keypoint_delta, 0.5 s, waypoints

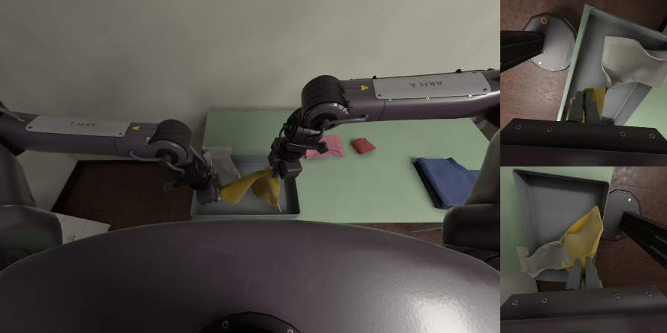R 82 493 235, -17 98 -3, 20 0 -98, 5. L -116 553 186, 14 99 2, -21 1 98, 3. Base. Head 0 62. Camera 854, 0 88 47, 100 0 0

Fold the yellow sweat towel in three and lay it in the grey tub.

R535495537504499507497500515 L525480543508499501501500510 B500500500
